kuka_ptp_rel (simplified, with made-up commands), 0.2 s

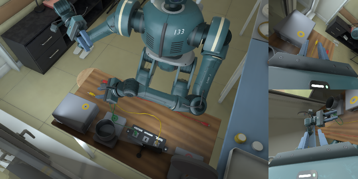R joints 15 50 45 130 -62 98 59, 309 -286 352, 45 78 -42, 10 -51 -85, 32. L joints 57 1 -64 93 -115 59 3, 408 -218 157, 5 -81 -58, -96 -20 20, 32. Torso joints 341. Base. Camera 797 154 936, -50 -24 -83, -38 92 -3

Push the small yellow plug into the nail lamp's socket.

L: PTP_REL {A1 -1.37, A2 -4.98, A3 -4.76, A4 -4.59, A5 -2.38, A6 -3.70, A7 -5.33}
